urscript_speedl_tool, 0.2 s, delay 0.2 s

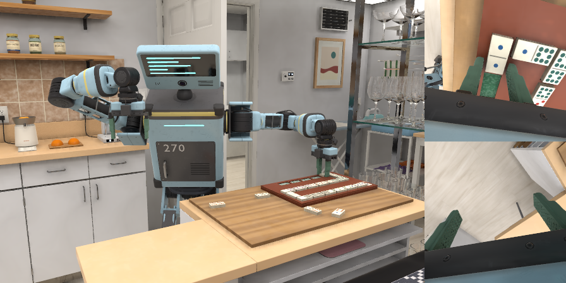R -300 208 1235, 0 100 0, 100 0 -2, 110. L 496 429 1501, 1 100 0, 48 0 -88, 36. Base. Camera 470, 0 18 98, 100 1 0

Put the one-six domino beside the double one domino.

speedl(in_tool([0.000, 0.000, 0.000, 0.00, 0.00, 0.00]), a=5) # right
rq_move(0) # right
speedl(in_tool([-0.082, 0.093, -0.043, -0.01, 0.00, -0.13]), a=5) # left
rq_move(151) # left
set_base([0.000, 0.000, 0.00])
